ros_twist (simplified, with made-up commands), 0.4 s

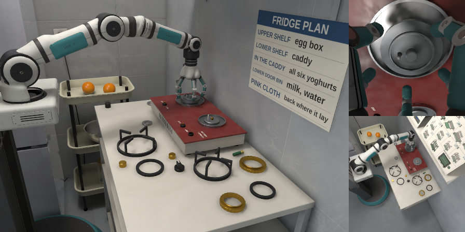R 776 153 117, 0 0 -100, 50 -86 0, 107, tips 0 -62 146, 59 -19 147, 36 50 146, -35 49 147, -58 -19 147. Base. Camera 243 -1100 626, 31 85 -42, 94 -33 2

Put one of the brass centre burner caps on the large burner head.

twist: {linear: {x: -0.155, y: -0.134, z: 0.040}, angular: {x: 0.00, y: 0.00, z: 0.00}}
gripper: {position: 0.079}
thumb: {thumb_x: 0.000, thumb_y: 0.044, thumb_z: 0.000}
index: {index_x: -0.039, index_y: 0.014, index_z: 0.000}
middle: {middle_x: -0.025, middle_y: -0.034, middle_z: 0.000}
ring: {ring_x: 0.024, ring_y: -0.034, ring_z: 0.000}
little: {little_x: 0.042, little_y: 0.014, little_z: 0.000}
cmd_vel: {linear: {x: 0.000, y: 0.000}, angular: {z: 0.000}}
